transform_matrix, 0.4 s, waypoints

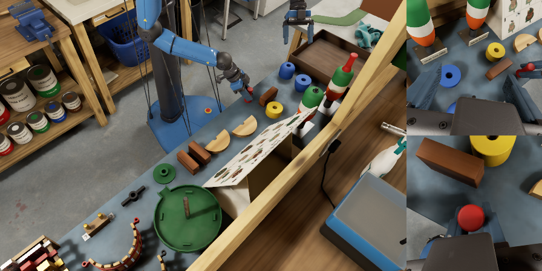R 433 -95 41, 55 20 -81, 34 -94 0, 26. L 534 122 240, 42 -66 -62, -84 -54 0, 94. Base. Camera 712 -979 1013, -29 49 -82, 86 51 0
right matrix: 0.759 0.343 0.554 0.433 0.280 -0.939 0.198 -0.095 0.588 0.004 -0.809 0.041; gripper: 0.026
left matrix: 0.329 -0.844 0.423 0.534 -0.522 -0.536 -0.663 0.122 0.787 -0.003 -0.618 0.240; gripper: 0.094
base: 0.000 0.000 0.000

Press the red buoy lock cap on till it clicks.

right matrix: 0.774 0.284 0.566 0.522 0.231 -0.959 0.165 -0.100 0.589 0.003 -0.808 0.177; gripper: 0.000
left matrix: 0.329 -0.844 0.423 0.534 -0.522 -0.536 -0.663 0.122 0.787 -0.003 -0.617 0.240
